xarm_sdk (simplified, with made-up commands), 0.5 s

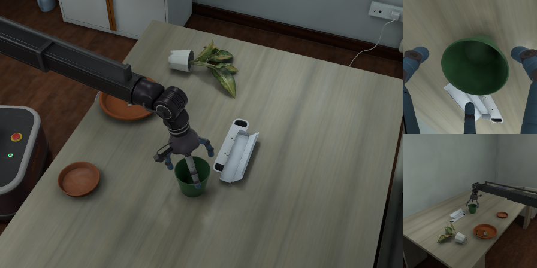R 993 -471 100, 23 -11 -97, -24 96 -17, 127, tips 0 -71 147, 62 36 147, -62 36 147. Camera 1061 -1453 1389, -3 65 -76, 100 4 0
arm.set_servo_cartesian([992.9, -471.3, 99.6, -170.0, 11.0, -163.9])
arm.set_gripper_position(761)
arm.move_thumb(0.0, -71.3, 146.7)
arm.move_index(62.2, 35.7, 146.6)
arm.move_middle(-62.2, 35.7, 146.6)

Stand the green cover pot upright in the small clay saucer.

arm.set_servo_cartesian([992.9, -471.4, 66.4, -169.7, 11.3, -163.8])
arm.set_gripper_position(759)
arm.move_thumb(0.0, -71.1, 146.8)
arm.move_index(62.4, 35.7, 146.2)
arm.move_middle(-62.3, 35.7, 146.1)
